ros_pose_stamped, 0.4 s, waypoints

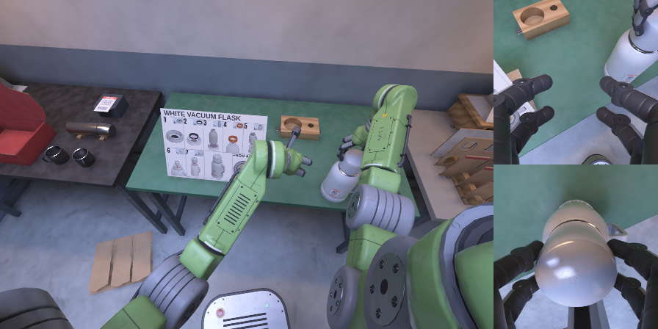R 501 -445 227, 0 0 -100, -64 -77 0, 60, tips 19 -38 146, 18 38 146, -18 40 146, -18 -39 146. L 489 -209 290, 48 -48 -73, -70 -71 0, 46, tips 18 31 147, 18 -31 147, -18 -31 147, -18 31 147. Base. Camera 104 -11 847, 57 -8 -82, -14 -99 0
right_pose: {position: {x: 0.5008, y: -0.4447, z: 0.2272}, orientation: {x: 0.940, y: -0.342, z: 0.003, w: 0.001}}
right_gripper: {position: 0.0596}
right_thumb: {thumb_x: 0.0188, thumb_y: -0.0375, thumb_z: 0.1460}
right_index: {index_x: 0.0184, index_y: 0.0381, index_z: 0.1463}
right_middle: {middle_x: -0.0184, middle_y: 0.0399, middle_z: 0.1464}
right_ring: {ring_x: -0.0184, ring_y: -0.0391, ring_z: 0.1463}
left_pose: {position: {x: 0.4892, y: -0.2089, z: 0.2896}, orientation: {x: 0.861, y: -0.353, z: 0.338, w: 0.140}}
left_gripper: {position: 0.0460}
left_thumb: {thumb_x: 0.0183, thumb_y: 0.0309, thumb_z: 0.1467}
left_index: {index_x: 0.0184, index_y: -0.0311, index_z: 0.1468}
left_middle: {middle_x: -0.0184, middle_y: -0.0308, middle_z: 0.1467}
left_ring: {ring_x: -0.0184, ring_y: 0.0308, ring_z: 0.1471}
base: {forward: 0.0000, left: 0.0000, turn_left: 0.000}

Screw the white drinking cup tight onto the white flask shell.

right_pose: {position: {x: 0.5008, y: -0.4447, z: 0.2112}, orientation: {x: 0.809, y: -0.588, z: 0.000, w: 0.000}}
right_gripper: {position: 0.0450}
right_thumb: {thumb_x: 0.0176, thumb_y: -0.0072, thumb_z: 0.1370}
right_index: {index_x: 0.0214, index_y: -0.0060, index_z: 0.1303}
right_middle: {middle_x: -0.0164, middle_y: -0.0061, middle_z: 0.1294}
right_ring: {ring_x: -0.0164, ring_y: 0.0049, ring_z: 0.1313}
left_gripper: {position: 0.0454}
left_thumb: {thumb_x: 0.0183, thumb_y: 0.0307, thumb_z: 0.1467}
left_index: {index_x: 0.0184, index_y: -0.0306, index_z: 0.1468}
left_middle: {middle_x: -0.0184, middle_y: -0.0309, middle_z: 0.1469}
left_ring: {ring_x: -0.0184, ring_y: 0.0305, ring_z: 0.1471}
base: {forward: 0.0001, left: 0.0000, turn_left: 0.000}
